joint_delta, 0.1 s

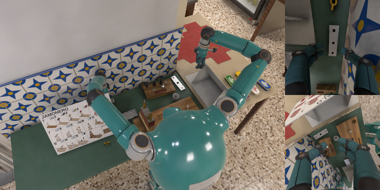R joints 112 91 -84 109 -66 95 65, 394 -329 348, 1 1 -100, -92 38 0, 28, tips 0 -23 145, 12 22 146, -12 22 146. L joints 101 43 -123 60 -52 57 20, 583 258 67, 0 0 -100, 100 -4 0, 44, tips 0 31 146, 12 -30 147, -12 -30 147. Torso joints 483. Base. Camera -312 362 1336, 52 -23 -82, -41 -91 -1

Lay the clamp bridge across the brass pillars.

R500500500500500500500499t500500500i500500500m500500500 L480489503482499492494501t500500500i500500500m500500500
